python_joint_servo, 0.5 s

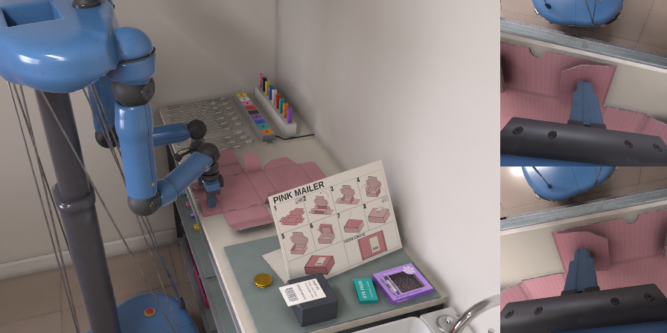R joints -31 -10 106 3 -94 38, 337 -52 27, 1 7 -100, 13 99 7, 0. L joints -20 -9 106 4 -96 13, 357 99 27, -1 -6 -100, 13 99 -6, 0. Torso joints 831. Base. Camera -220 -1601 1238, 35 76 -54, 90 -43 -2
right.servo_j([-0.533, -0.173, 1.857, 0.049, -1.637, 0.670])
right.gripper.move(0.000)
left.servo_j([-0.356, -0.163, 1.848, 0.062, -1.675, 0.234])
left.gripper.move(0.000)
torso.move(0.831)
base.move(0.000, 0.000, 0.000)

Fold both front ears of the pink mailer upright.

right.servo_j([-0.539, -0.159, 1.939, 0.040, -1.745, 0.681])
left.servo_j([-0.368, -0.157, 1.937, 0.047, -1.769, 0.250])
